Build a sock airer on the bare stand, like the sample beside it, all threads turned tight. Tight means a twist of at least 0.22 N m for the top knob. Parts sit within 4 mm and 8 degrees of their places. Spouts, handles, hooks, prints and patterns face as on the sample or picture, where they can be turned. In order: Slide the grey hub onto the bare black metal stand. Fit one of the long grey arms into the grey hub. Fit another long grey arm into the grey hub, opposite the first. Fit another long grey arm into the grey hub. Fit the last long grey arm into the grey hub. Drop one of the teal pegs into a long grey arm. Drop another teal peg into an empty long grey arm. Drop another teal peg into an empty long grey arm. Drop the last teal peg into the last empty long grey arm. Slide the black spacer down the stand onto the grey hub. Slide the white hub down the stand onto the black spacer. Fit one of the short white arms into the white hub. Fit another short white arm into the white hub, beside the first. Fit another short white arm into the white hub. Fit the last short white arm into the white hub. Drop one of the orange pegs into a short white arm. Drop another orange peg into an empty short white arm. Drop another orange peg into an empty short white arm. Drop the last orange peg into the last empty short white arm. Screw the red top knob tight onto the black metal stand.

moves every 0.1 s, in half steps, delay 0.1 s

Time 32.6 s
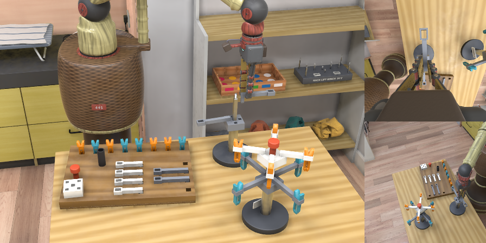C533 R554700610500600500521500402011e475602676

R497558502499498498500
R497546502
R498532504
R498514504
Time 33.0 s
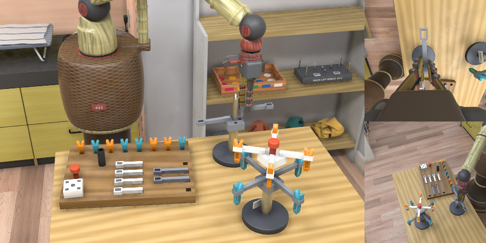C533 R554712610500600500522500403011e477606674

hold
hold
hold
R497496502
hold
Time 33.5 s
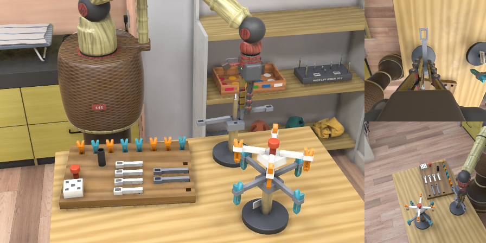C533 R554714610500600500522500403011e477607674

R495496503
hold
hold
hold
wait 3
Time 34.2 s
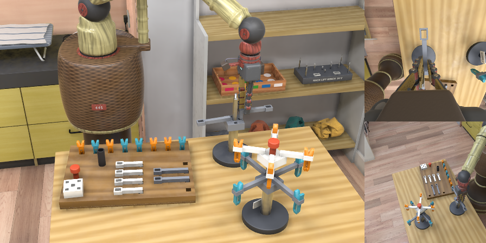C533 R553714610500600500522500403011e477607674

R496498509500504500500
R495500515500506500500
R495500515500506500500
R497498511
R497504506
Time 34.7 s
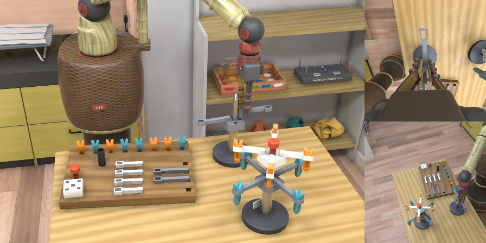C533 R553714612500600500519500402011e477606675

R498510504
R498518504
R498522504
R498520504
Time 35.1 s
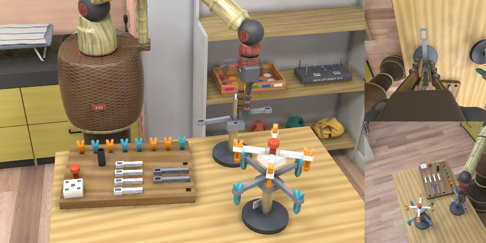C533 R553717613500600500519500402011e478607675

R497514502
hold
R497498502
hold
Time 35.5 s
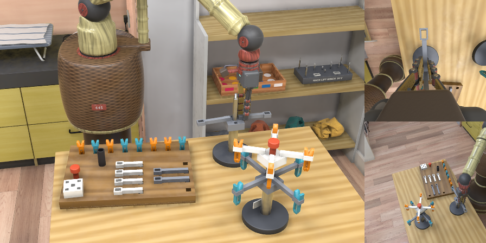C533 R553721613500600500519500402011e478608674

hold
R498496501500500500513
hold
hold
R498496504
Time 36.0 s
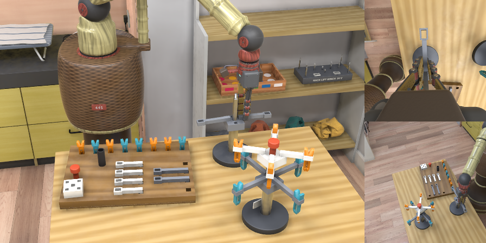C533 R553721613500600500519500402011e478609674

hold
hold
hold
hold
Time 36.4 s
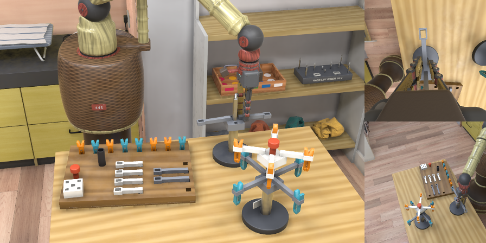C533 R553721613500600500519500402024e478609674

hold
hold
R497482502
R497462502
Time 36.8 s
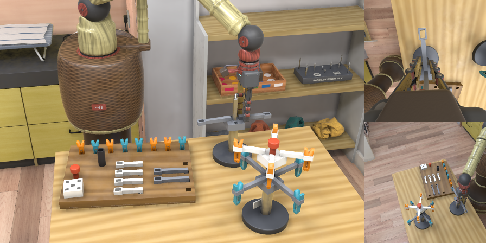C533 R553721613500600500519500402024e478609674

R498440501
R497430502
R497422502
R496418500
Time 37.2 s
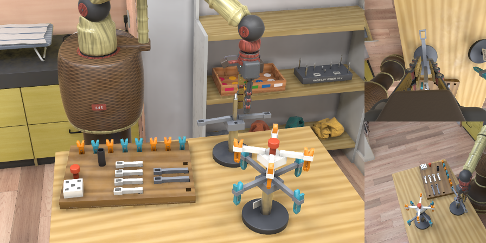C533 R553711613500600500519500402024e476604676

R491424496500502500500
R479434489
R457452474500502500500
R435468462500504500500
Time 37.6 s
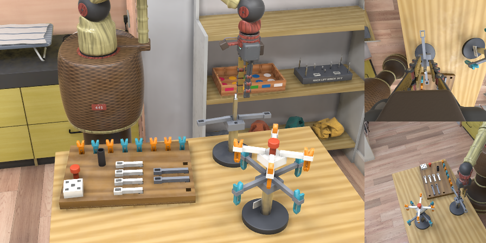C533 R551695611500600500518500402024e473598677

R419488453500504500500
R411506448500504500500
R413524447498504501500
R417536449499504503503
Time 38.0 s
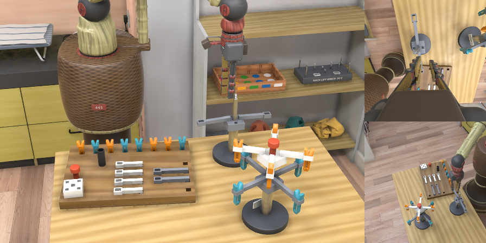C533 R535693601501600500515500401024e464594674

R419546453
R421552454500504500500
R423558457
R426562458498504501500
